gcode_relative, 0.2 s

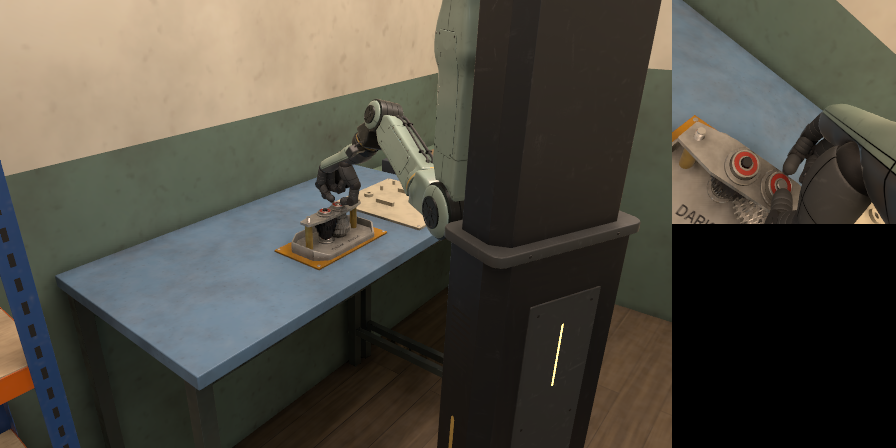R 510 28 88, 0 0 -100, 92 40 0, 9, tips 22 36 128, 24 75 131, 8 52 89, -13 48 79. Base. Camera -642 552 593, 83 -37 -40, -42 -91 -2

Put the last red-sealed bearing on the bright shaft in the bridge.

G91 G1 X0.0 Y0.0 Z0.0 A0.0 B0.0 C0.0 S6.6
M100 (thumb) 0.1 2.0 0.1
M100 (index) -0.1 -2.3 -0.5
